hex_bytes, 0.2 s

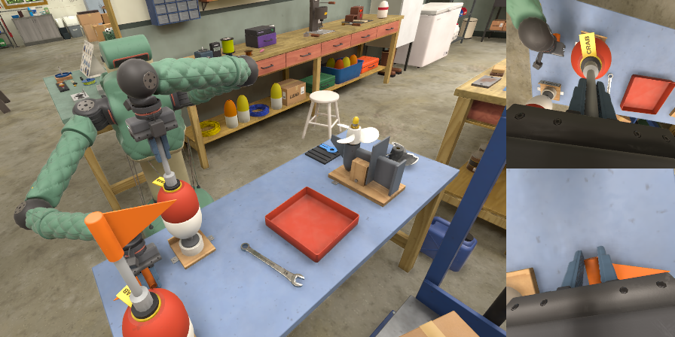R -376 757 482, 25 91 -32, -79 0 -61, 23. L -279 379 629, 0 100 0, 79 0 61, 15. Base. Camera 776, -5 57 82, 100 9 0

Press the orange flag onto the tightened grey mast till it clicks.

800800800800800800D938058017FF7FF7FF80AB9A800800800
